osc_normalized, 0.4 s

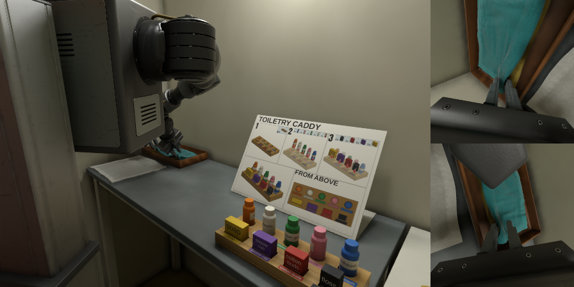R 663 -11 857, 64 -5 -77, 67 -46 59, 20. L 759 140 857, 63 -6 -77, -67 45 -59, 14. Camera -442 -410 1219, 95 18 -27, 19 -98 -1

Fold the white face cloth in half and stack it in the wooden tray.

[-0.013, 0.007, 0.019, 0.000, 0.000, 0.000, 0.63, -0.015, 0.014, 0.023, 0.000, 0.000, 0.000, 0.63]
